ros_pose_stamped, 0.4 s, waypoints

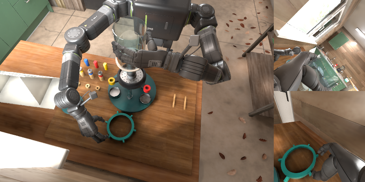R 711 -150 60, -18 37 -91, 90 44 0, 61, tips 15 9 124, 24 85 125, 7 85 125, -10 41 66, -21 39 59. L 467 -70 401, -70 -72 1, -72 70 -2, 96, tips 14 16 121, 21 -105 124, 4 -104 126, -13 -104 121, -28 -101 104. Base. Camera 828 25 755, -44 -8 -89, -21 98 1
right_pose: {position: {x: 0.7109, y: -0.1502, z: 0.0604}, orientation: {x: -0.520, y: -0.828, z: -0.110, w: 0.179}}
right_gripper: {position: 0.0613}
right_thumb: {thumb_x: 0.0147, thumb_y: 0.0087, thumb_z: 0.1240}
right_index: {index_x: 0.0236, index_y: 0.0852, index_z: 0.1254}
right_middle: {middle_x: 0.0066, middle_y: 0.0849, middle_z: 0.1255}
right_ring: {ring_x: -0.0099, ring_y: 0.0407, ring_z: 0.0662}
right_little: {little_x: -0.0211, little_y: 0.0393, little_z: 0.0595}
left_pose: {position: {x: 0.4671, y: -0.0698, z: 0.4009}, orientation: {x: 0.269, y: -0.652, z: 0.282, w: 0.651}}
left_gripper: {position: 0.0960}
left_thumb: {thumb_x: 0.0144, thumb_y: 0.0158, thumb_z: 0.1209}
left_index: {index_x: 0.0206, index_y: -0.1055, index_z: 0.1237}
left_middle: {middle_x: 0.0039, middle_y: -0.1040, middle_z: 0.1255}
left_ring: {ring_x: -0.0125, ring_y: -0.1036, ring_z: 0.1214}
left_little: {little_x: -0.0284, little_y: -0.1006, little_z: 0.1044}
base: {forward: 0.0000, left: 0.0000, turn_left: 0.000}

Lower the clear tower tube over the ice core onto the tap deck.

right_pose: {position: {x: 0.7106, y: -0.1511, z: 0.0606}, orientation: {x: -0.520, y: -0.828, z: -0.110, w: 0.179}}
right_gripper: {position: 0.0617}
right_thumb: {thumb_x: 0.0142, thumb_y: 0.0084, thumb_z: 0.1247}
right_index: {index_x: 0.0243, index_y: 0.0850, index_z: 0.1250}
right_middle: {middle_x: 0.0058, middle_y: 0.0847, middle_z: 0.1256}
right_ring: {ring_x: -0.0100, ring_y: 0.0407, ring_z: 0.0663}
right_little: {little_x: -0.0208, little_y: 0.0393, little_z: 0.0595}
left_pose: {position: {x: 0.4671, y: -0.0696, z: 0.3264}, orientation: {x: 0.273, y: -0.652, z: 0.275, w: 0.652}}
left_gripper: {position: 0.0906}
left_thumb: {thumb_x: 0.0144, thumb_y: 0.0078, thumb_z: 0.1219}
left_index: {index_x: 0.0211, index_y: -0.0994, index_z: 0.1252}
left_middle: {middle_x: 0.0049, middle_y: -0.0970, middle_z: 0.1255}
left_ring: {ring_x: -0.0120, ring_y: -0.0999, ring_z: 0.1220}
left_little: {little_x: -0.0295, little_y: -0.1035, little_z: 0.1024}
base: {forward: -0.0001, left: -0.0004, turn_left: 0.000}
